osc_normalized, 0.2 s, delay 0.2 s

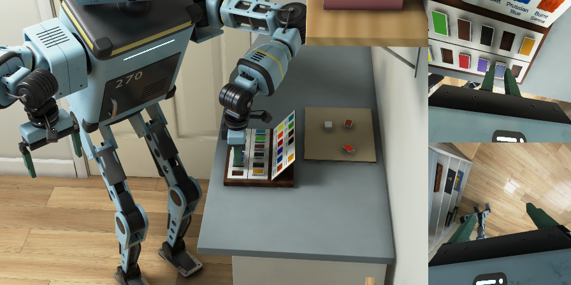R 420 -426 278, 0 0 -100, 0 -100 0, 110. L 464 84 49, 0 0 -100, 76 -65 0, 21. Base. Camera 1687 -822 1286, -66 44 -61, 59 81 -5

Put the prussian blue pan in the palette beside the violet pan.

[0.000, 0.000, 0.000, 0.000, 0.000, 0.000, -1.00, 0.000, -0.001, -0.002, 0.000, 0.000, 0.000, 0.35, 0.000, 0.000, 0.000]
